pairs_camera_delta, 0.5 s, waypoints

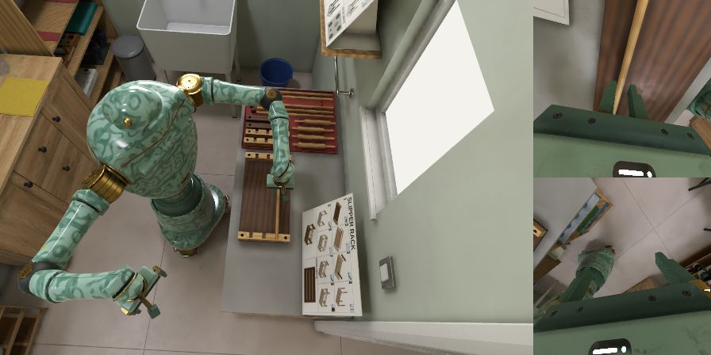R -354 348 915, -3 43 90, -51 77 -38, 110. L 54 60 1323, -3 43 90, -100 -5 -1, 21. Base. Camera 1297, 3 -43 -90

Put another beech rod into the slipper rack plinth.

R: position x=+0 y=-1 z=+0 | L: position x=+37 y=-185 z=+55 rotation rx=-6.6 ry=-11.9 rz=-30.4 | base forward=+0 left=+0 turn_left=+0.0
